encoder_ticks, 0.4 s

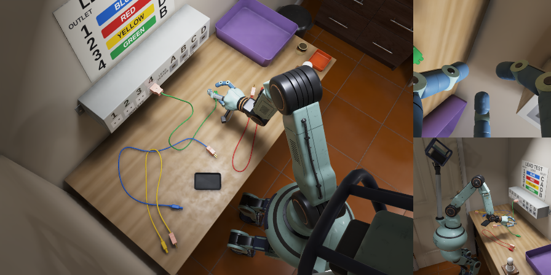R joints 49 32 131 -30 -58 19, 405 -373 914, 82 -38 -44, 35 -27 89, 34, tips 0 -25 147, 22 13 147, -22 12 147. Torso joints 242. Base. Camera 267 280 1978, 9 -38 -92, -94 -33 4
2607,2411,3540,1711,1393,2259,34,0,-25,147,22,13,147,-22,12,147,242,0,0,2048

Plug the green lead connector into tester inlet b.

2506,2433,3552,2015,1400,2387,34,0,-26,146,21,13,146,-22,12,146,242,0,0,2048
